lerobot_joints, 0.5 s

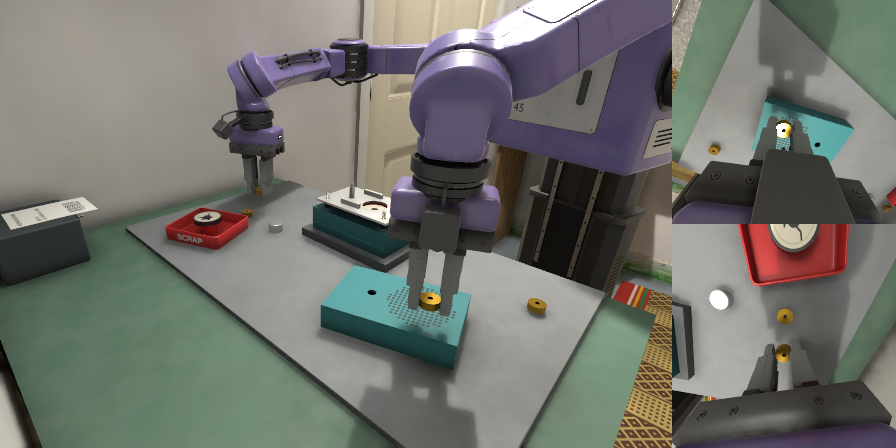R joints 89 43 86 74 -58 -103 -158, 611 -274 58, 1 0 -100, 66 -75 0, 22. L joints 126 17 28 78 -19 -70 86, 600 206 83, 0 0 -100, 66 -75 0, 21. Torso joints 723. Base. Camera 866 448 325, -47 -78 -42, -86 51 2
{"right_j1.pos": 89.2, "right_j2.pos": 42.9, "right_j3.pos": 86.4, "right_j4.pos": 74.2, "right_j5.pos": -57.7, "right_j6.pos": -102.9, "right_j7.pos": -157.5, "right_grip.pos": 23, "left_j1.pos": 126.0, "left_j2.pos": 17.2, "left_j3.pos": 27.7, "left_j4.pos": 77.8, "left_j5.pos": -18.9, "left_j6.pos": -69.8, "left_j7.pos": 86.2, "left_grip.pos": 23, "t1.pos": 723.1, "forward.pos": 0.0, "left.pos": 0.0, "turn_left.pos": 0.0}

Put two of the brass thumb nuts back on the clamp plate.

{"right_j1.pos": 94.3, "right_j2.pos": 36.8, "right_j3.pos": 87.9, "right_j4.pos": 85.8, "right_j5.pos": -51.4, "right_j6.pos": -110.1, "right_j7.pos": -159.2, "right_grip.pos": 14, "left_j1.pos": 138.5, "left_j2.pos": 6.6, "left_j3.pos": 30.4, "left_j4.pos": 93.7, "left_j5.pos": -12.7, "left_j6.pos": -64.1, "left_j7.pos": 108.4, "left_grip.pos": 14, "t1.pos": 723.9, "forward.pos": 0.0, "left.pos": 0.0, "turn_left.pos": 0.0}
